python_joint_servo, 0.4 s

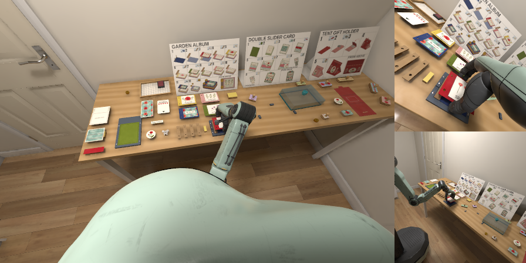R joints 46 16 115 22 -98 -27, 510 -311 54, 2 -1 -100, 99 -15 2, 79, tips 19 7 149, 31 105 150, 8 105 150, -13 51 70. Torso joints 553. Base. Head -19 58. Camera 96 -23 720, 51 -18 -84, -33 -94 0
arm.servo_j([0.799, 0.279, 2.001, 0.381, -1.709, -0.480])
arm.gripper.move(0.079)
arm.move_thumb(0.019, 0.007, 0.149)
arm.move_index(0.031, 0.105, 0.150)
arm.move_middle(0.008, 0.105, 0.150)
arm.move_ring(-0.013, 0.051, 0.070)
torso.move(0.553)
base.move(0.000, 0.000, 0.000)
head.move(-0.335, 1.005)

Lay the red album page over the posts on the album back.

arm.servo_j([0.805, 0.276, 2.002, 0.385, -1.708, -0.485])
arm.gripper.move(0.064)
arm.move_thumb(0.019, 0.012, 0.149)
arm.move_index(0.030, 0.104, 0.150)
arm.move_middle(0.008, 0.102, 0.149)
